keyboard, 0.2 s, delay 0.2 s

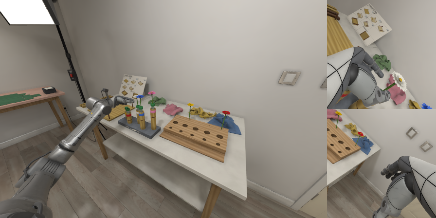R 484 150 108, 0 100 0, 36 0 93, 104, tips 9 -10 133, 25 112 135, 7 113 135, -11 113 131. L -226 297 720, 91 23 34, 38 -13 -92, 20, tips 14 -25 134, 17 -76 135, 7 -47 79, -11 -44 71. Base. Head 21 27. Camera 522, 0 45 89, 100 0 0

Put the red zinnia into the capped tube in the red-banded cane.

L> d11 r31 s24
